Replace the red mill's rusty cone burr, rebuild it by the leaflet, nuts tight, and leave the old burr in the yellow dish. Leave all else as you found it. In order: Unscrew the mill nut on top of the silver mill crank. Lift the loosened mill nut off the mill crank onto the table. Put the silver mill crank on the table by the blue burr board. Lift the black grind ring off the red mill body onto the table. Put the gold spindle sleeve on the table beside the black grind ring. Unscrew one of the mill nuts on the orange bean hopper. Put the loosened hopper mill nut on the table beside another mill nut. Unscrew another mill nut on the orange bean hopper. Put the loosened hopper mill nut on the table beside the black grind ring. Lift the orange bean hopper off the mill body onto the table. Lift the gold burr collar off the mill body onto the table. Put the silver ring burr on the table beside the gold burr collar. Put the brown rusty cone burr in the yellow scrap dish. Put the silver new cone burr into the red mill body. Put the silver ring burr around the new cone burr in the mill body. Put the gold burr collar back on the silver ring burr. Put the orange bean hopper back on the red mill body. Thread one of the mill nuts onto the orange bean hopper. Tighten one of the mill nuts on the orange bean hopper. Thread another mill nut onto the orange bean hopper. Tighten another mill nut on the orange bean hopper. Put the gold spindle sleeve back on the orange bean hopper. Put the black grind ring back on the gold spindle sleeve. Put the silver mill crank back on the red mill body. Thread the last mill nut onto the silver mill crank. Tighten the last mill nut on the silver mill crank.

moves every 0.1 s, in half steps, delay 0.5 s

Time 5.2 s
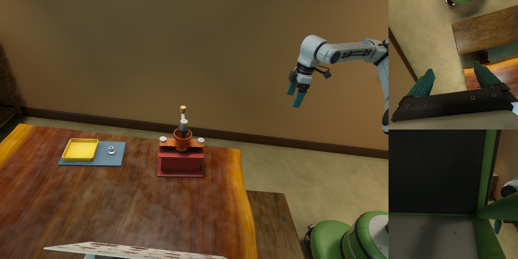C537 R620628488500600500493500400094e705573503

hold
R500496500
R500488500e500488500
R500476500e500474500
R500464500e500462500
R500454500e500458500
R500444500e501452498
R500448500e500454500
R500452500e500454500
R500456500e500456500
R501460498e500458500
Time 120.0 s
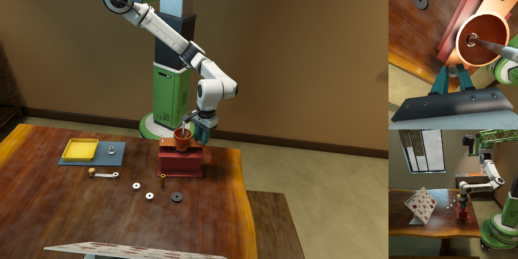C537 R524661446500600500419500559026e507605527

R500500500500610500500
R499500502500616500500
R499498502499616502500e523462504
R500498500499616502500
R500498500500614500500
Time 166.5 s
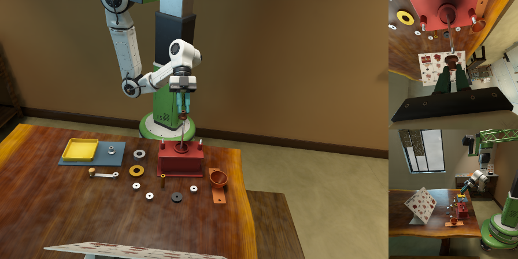C537 R500626442511571430599500515017e442643514

R390542507500526500500e382470518
R390544507500524500500e388464526
R390544507500524500500e396458533
R390544507502526501500e407454539
R390544507502526501500e417450545
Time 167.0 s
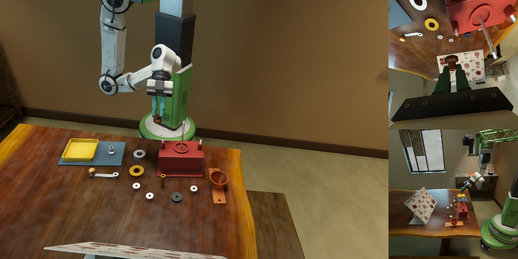C537 R474637444498571429600500497017e410641515

R391544509500524500500e426450552
R391542509500524500500e436450556
R392542508500524500500e447450553
R390544507500524500500e457452551
R389544508500524500500e466456552
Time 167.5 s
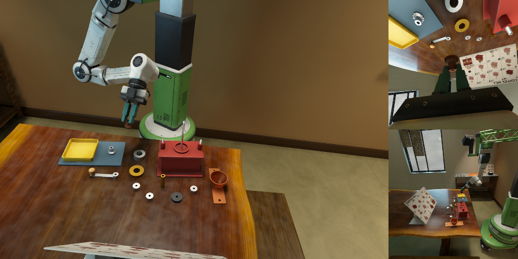C537 R445648445482571432597500474017e383629524

R394544509500524500500e475462548
R408546508500520500500e484470537
R428550505500512500500e490478526
R459546504500506500500e497490514
R483536502
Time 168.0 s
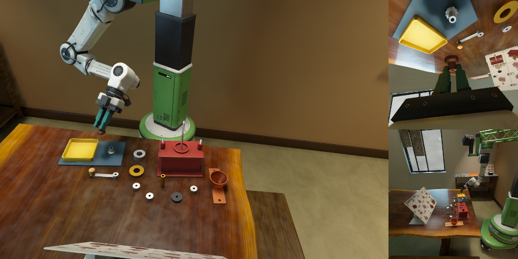C537 R416660448468571437589500454017e370617539

R497520501
hold
R502500501
hold
hold
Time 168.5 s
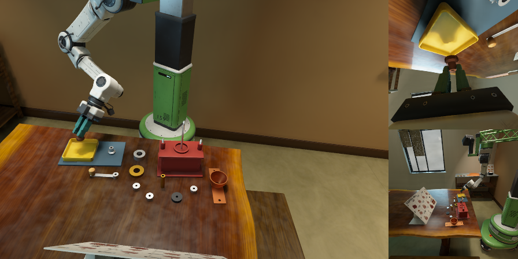C537 R398672449460571442582500443017e368612545

hold
R500522496
R499544490e511516488
R500552491e512518486
R500546496e510514490
R500536500e507508495
R500524500500500500521
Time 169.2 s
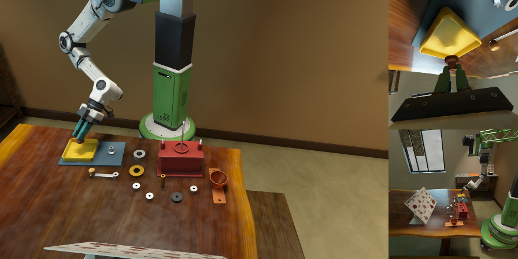C537 R398674449460571442582500443017e369613545

hold
hold
hold
hold
R499500502
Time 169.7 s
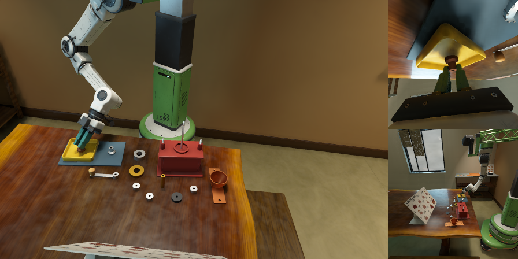C537 R398686448460571442582500443017e371617542

hold
hold
hold
hold
R500476500
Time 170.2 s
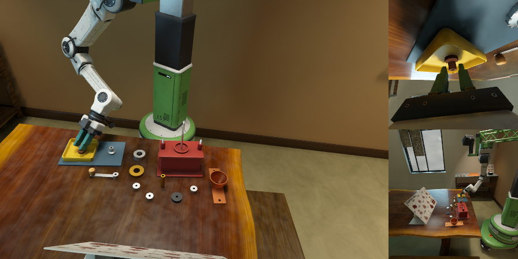C537 R398687448460571442582500443035e372617542

R504454500e491490504
R521444503e494494499
R544446504e506508494
R569454507e526528487
R589466509e541544480
R597472512e552550474
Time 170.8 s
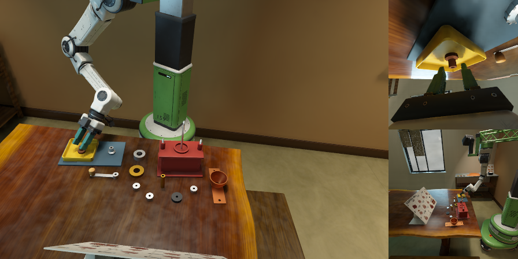C537 R398682448460571442582500443038e371616543

R593476511e555550472
R576490509e549540475
R556508507e538528482
R530522503e522514490
R512526502
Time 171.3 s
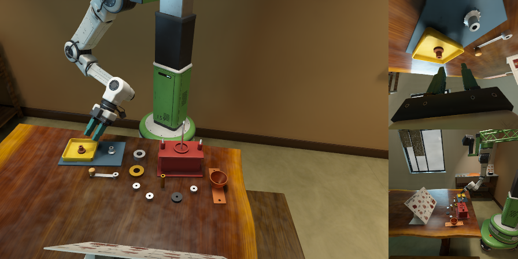C537 R416671450460571442582500443038e378623539

R502518501
hold
hold
hold
hold
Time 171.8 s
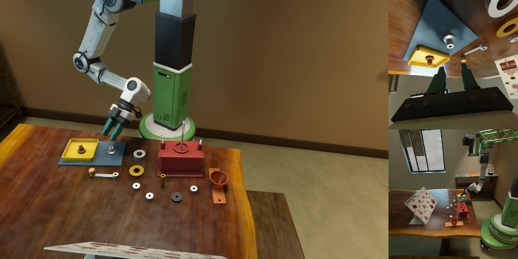C537 R429674451460571442582500443038e386629535

R501522498
R499546497
R499558497e505504496
R500556500500500500474e502504492
R502540501
R502522501
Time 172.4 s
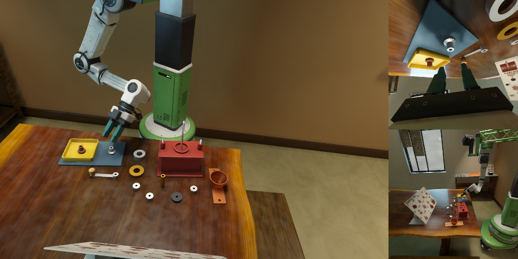C537 R429676451460571442582500443038e386629535

R500508500
hold
R500500500
hold
hold
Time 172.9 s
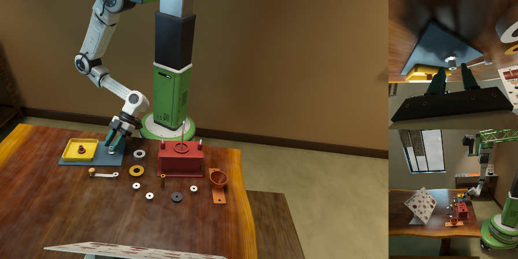C537 R429688451460571442582500443034e387630534

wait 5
R500502500
hold
hold
R504478500
R513454498500498500500
R535436495500492500500e504504489
R560430493500484500500e513512477
R577428491500478500500e523518472
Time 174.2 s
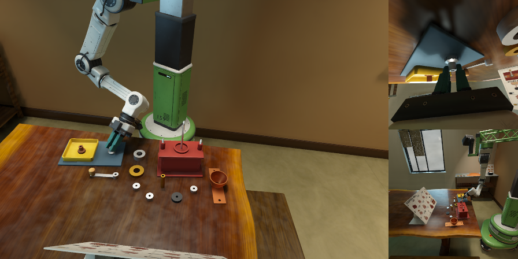C537 R429688451460571442582500443017e387630534

R584430490500474500500e531520469
R588432488499472502500e539522467
R589432489500472500500e547524467
R588432490498474499500e553524468
R587432490498474499500
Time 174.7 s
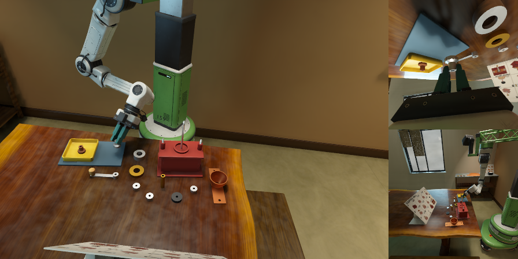C537 R440673449466571438588500452017e390633531

R587432490500472500500
R588432490500472500500
R588432490500472500500
R587432492500474500500
R587430492498474499500
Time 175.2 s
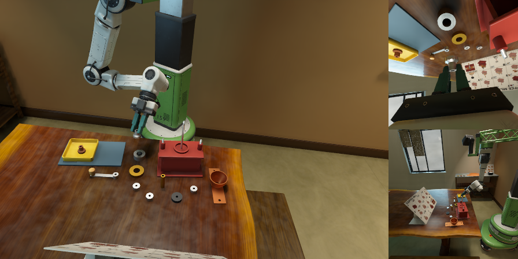C537 R463655446482571432597500475017e403639523

R587432492498474499500
R584434490500474500500
R578440492500476500500
R563460494498484499500
R545484498498492499500
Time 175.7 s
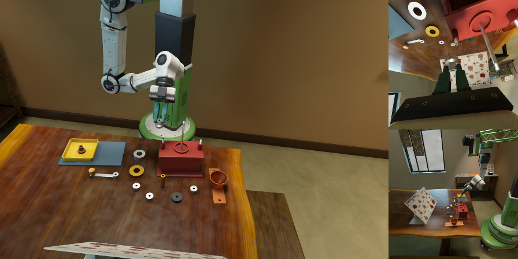C537 R486637444499571429600500499017e426643517

R524508498500496500500
R512520500
R503518499
hold
hold
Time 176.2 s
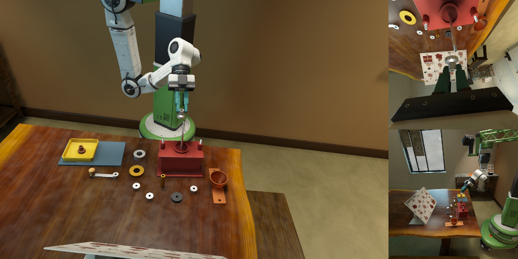C537 R504625442511570430599500516017e446643513

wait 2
R499502502
R499506502
R500508500
R500510500
R500510500
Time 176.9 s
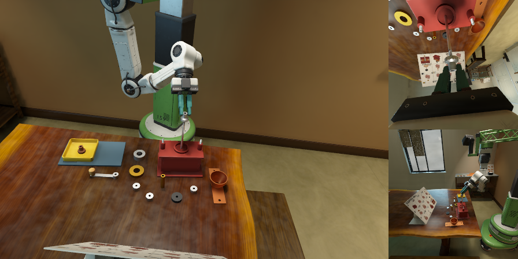C537 R505628442512571430599500517017e445643514

R500510500
R502510501
R502510501
R500508500
R500508500
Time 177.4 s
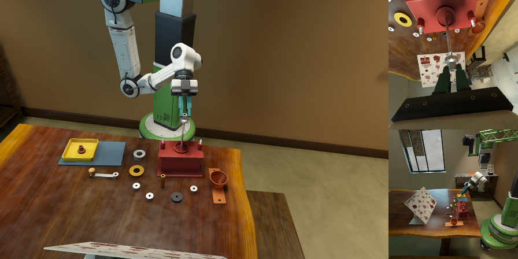C537 R505631442512571430599500517017e443643514

R499510502
R499510502
R500508500
hold
hold
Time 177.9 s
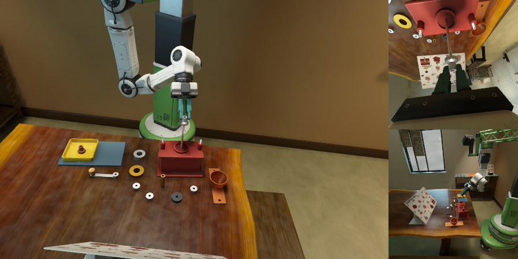C537 R505633442512571430599500517017e441643514

hold
R500522500
R500548500
R500568500
R500574500
R500578500e456500500
